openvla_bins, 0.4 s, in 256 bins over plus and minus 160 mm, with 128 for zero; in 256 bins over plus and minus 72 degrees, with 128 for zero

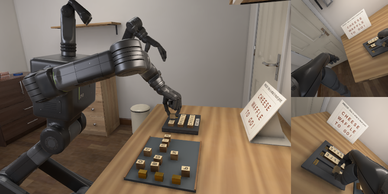R 127 74 938, 5 96 28, 95 4 -31, 11, tips 15 28 124, 16 63 125, 7 44 65, -10 42 58, -22 41 53. L 48 -213 1162, 5 96 28, -99 1 14, 96, tips 15 12 123, 21 -106 124, 4 -106 125, -13 -107 122, -28 -104 102. Base. Camera 406, -5 -96 -28

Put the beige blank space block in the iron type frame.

129 143 131 128 128 128 0 128 132 127 128 125 127 128 128 127 128 129 127 128 128 127 128 128 128 128 128 128 255 128 128 128 128 128 128 128 128 128 128 128 128 128 128 128 128 128 128
